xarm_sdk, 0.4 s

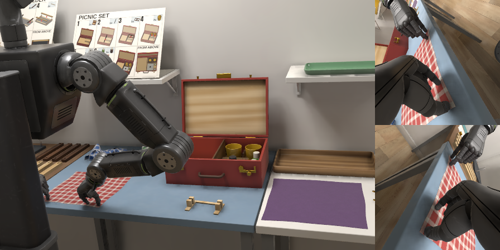R 226 -38 813, 34 -2 -94, 13 99 2, 20, tips 11 17 105, 12 62 105, 5 36 63, -8 34 56, -18 33 50. L 232 175 813, 35 -1 -94, -11 99 -5, 19, tips 10 -18 104, 13 -62 106, 6 -36 62, -8 -34 55, -18 -33 50. Base. Camera -907 -795 1468, 91 31 -29, 29 -95 -8
right.set_servo_cartesian([225.8, -38.4, 812.6, 178.6, 19.8, 171.8])
right.set_gripper_position(212)
right.move_thumb(11.0, 16.6, 104.7)
right.move_index(12.5, 62.2, 105.2)
right.move_middle(5.0, 36.5, 62.6)
right.move_ring(-8.4, 33.8, 55.8)
right.move_little(-17.9, 32.9, 50.4)
left.set_servo_cartesian([231.6, 175.0, 812.8, -176.8, 20.1, -172.4])
left.set_gripper_position(199)
left.move_thumb(10.4, -17.5, 104.4)
left.move_index(12.8, -61.7, 105.5)
left.move_middle(5.7, -36.4, 61.8)
left.move_ring(-8.1, -34.2, 55.2)
left.move_little(-18.0, -33.0, 50.0)
base.move(0.0, 0.0, 0.0)

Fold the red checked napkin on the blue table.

right.set_servo_cartesian([226.9, -38.4, 809.5, 180.8, 19.7, 172.6])
right.set_gripper_position(214)
right.move_thumb(15.9, 16.6, 104.7)
right.move_index(12.2, 62.2, 105.1)
right.move_middle(5.0, 36.5, 62.7)
right.move_ring(-8.4, 33.6, 56.2)
right.move_little(-17.9, 32.9, 50.8)
left.set_servo_cartesian([233.7, 174.3, 809.7, -178.4, 20.3, -173.0])
left.set_gripper_position(228)
left.move_thumb(17.5, -14.6, 104.5)
left.move_index(12.8, -61.8, 105.5)
left.move_middle(5.7, -36.6, 61.3)
left.move_ring(-8.0, -34.2, 54.5)
left.move_little(-17.8, -33.0, 50.1)
base.move(0.1, -0.2, 0.0)
